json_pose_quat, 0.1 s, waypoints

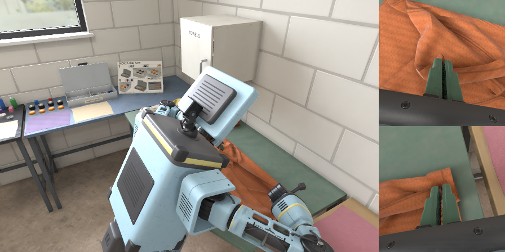R 541 -279 41, 72 0 -70, 1 -100 0, 5. L 475 232 65, 60 -1 -80, -1 -100 0, 3. Base. Camera -259 -724 950, 40 75 -52, 88 -48 -1
{"right": {"position": [0.541, -0.279, 0.041], "rotation": [0.001, -0.921, -0.003, -0.389], "gripper": 0.005}, "left": {"position": [0.475, 0.232, 0.065], "rotation": [0.002, 0.948, -0.003, 0.319], "gripper": 0.003}, "base": [0.000, 0.000, 0.000]}

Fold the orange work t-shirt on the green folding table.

{"right": {"position": [0.540, -0.280, 0.041], "rotation": [0.000, -0.921, -0.003, -0.389], "gripper": 0.006}, "left": {"position": [0.472, 0.232, 0.061], "rotation": [0.002, 0.949, -0.003, 0.316], "gripper": 0.000}}
